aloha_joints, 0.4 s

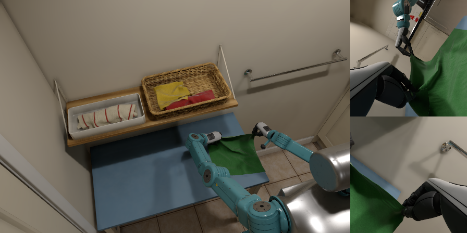R joints 29 11 -41 82 -12 -47 53, 585 -83 105, 34 13 -93, 94 -2 34, 0, tips 15 45 124, 22 51 126, 5 47 125. L joints 55 12 -27 24 95 -64 -116, 608 146 101, 34 -32 -89, -6 93 -35, 0, tips 15 -45 122, 22 -54 125, 3 -51 123. Torso joints 395. Base. Camera -132 550 1386, 60 -14 -79, -27 -96 -3
[0.961, 0.211, -0.475, 0.424, 1.651, -1.123, -2.031, 0.00, 0.015, -0.045, 0.122, 0.022, -0.054, 0.125, 0.003, -0.051, 0.123, 0.506, 0.199, -0.711, 1.431, -0.205, -0.828, 0.932, 0.00, 0.015, 0.045, 0.124, 0.022, 0.051, 0.126, 0.005, 0.047, 0.125, 0.395, 0.000, 0.000, 0.000]

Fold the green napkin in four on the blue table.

[0.835, 0.301, -0.496, 0.736, 1.622, -1.132, -1.914, 0.00, 0.020, -0.075, 0.105, 0.019, -0.031, 0.113, 0.004, -0.044, 0.119, 0.429, 0.240, -0.697, 1.561, -0.227, -0.841, 0.947, 0.00, 0.020, 0.081, 0.103, 0.018, 0.024, 0.111, 0.005, 0.035, 0.118, 0.395, 0.000, 0.000, 0.000]
